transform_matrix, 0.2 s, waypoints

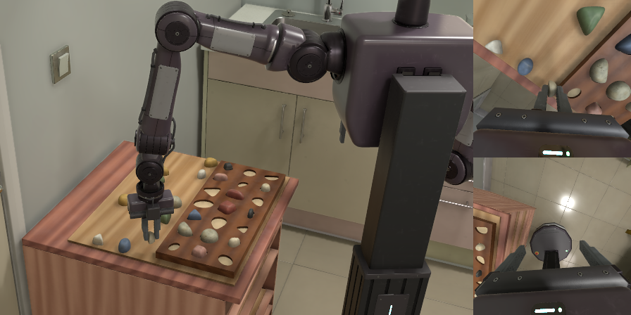R 373 -44 983, 0 0 -100, 0 -100 0, 110. L 65 584 869, 0 0 -100, 19 -98 0, 17. Base. Camera -1308 551 1915, 85 -11 -51, -10 -99 5
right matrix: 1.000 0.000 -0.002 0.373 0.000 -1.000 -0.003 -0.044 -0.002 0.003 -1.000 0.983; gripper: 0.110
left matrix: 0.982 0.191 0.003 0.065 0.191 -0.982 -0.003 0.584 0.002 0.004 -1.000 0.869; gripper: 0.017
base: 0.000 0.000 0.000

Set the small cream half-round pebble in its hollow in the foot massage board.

right matrix: 1.000 0.000 -0.003 0.373 0.000 -1.000 -0.002 -0.044 -0.003 0.002 -1.000 0.983
left matrix: 0.930 0.367 0.002 0.097 0.367 -0.930 -0.003 0.554 0.001 0.004 -1.000 0.884; gripper: 0.011
